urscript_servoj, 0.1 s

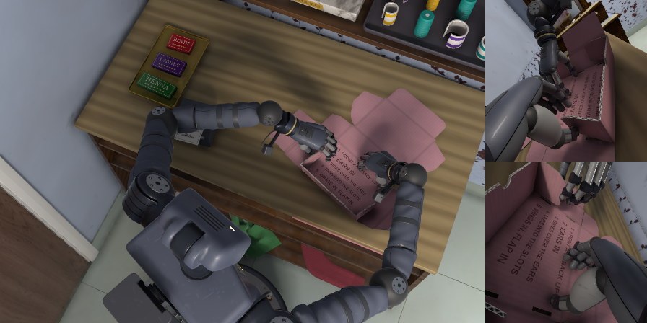R joints 67 19 -69 56 96 -67 -58, 627 -53 17, 1 0 -100, 9 100 0, 56, tips 15 12 124, 21 88 126, 4 78 125, -12 86 122, -27 88 109. L joints 45 44 -52 100 82 -44 -26, 550 91 59, 17 -30 -94, -44 83 -34, 33, tips 14 -22 125, 21 -70 125, 4 -70 125, -12 -71 122, -28 -73 109. Torso joints 621. Base. Camera -53 -334 1749, 23 31 -92, 74 -67 -4
servoj([1.1770, 0.3283, -1.2052, 0.9747, 1.6725, -1.1613, -1.0209]) # right
rq_move(105) # right
set_thumb([0.015, 0.012, 0.124]) # right
set_index([0.021, 0.088, 0.126]) # right
set_middle([0.004, 0.078, 0.125]) # right
set_ring([-0.012, 0.086, 0.122]) # right
set_little([-0.027, 0.088, 0.109]) # right
servoj([0.7835, 0.7682, -0.9140, 1.7496, 1.4286, -0.7717, -0.4555]) # left
rq_move(168) # left
set_thumb([0.014, -0.022, 0.125]) # left
set_index([0.021, -0.070, 0.125]) # left
set_middle([0.004, -0.070, 0.125]) # left
set_ring([-0.012, -0.071, 0.122]) # left
set_little([-0.028, -0.073, 0.109]) # left
set_torso([0.621])
set_base([0.000, 0.000, 0.0000])

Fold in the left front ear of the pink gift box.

servoj([1.1464, 0.3106, -1.2060, 0.9221, 1.6787, -1.1470, -1.0708]) # right
rq_move(165) # right
set_thumb([0.016, 0.026, 0.123]) # right
set_index([0.020, 0.076, 0.125]) # right
set_middle([0.004, 0.081, 0.125]) # right
servoj([0.8234, 0.6866, -0.9350, 1.6829, 1.5446, -0.8619, -0.6242]) # left
rq_move(176) # left
set_thumb([0.015, -0.025, 0.124]) # left
set_index([0.021, -0.069, 0.126]) # left
set_little([-0.028, -0.072, 0.109]) # left
set_torso([0.620])
set_base([0.000, 0.000, -0.0004])
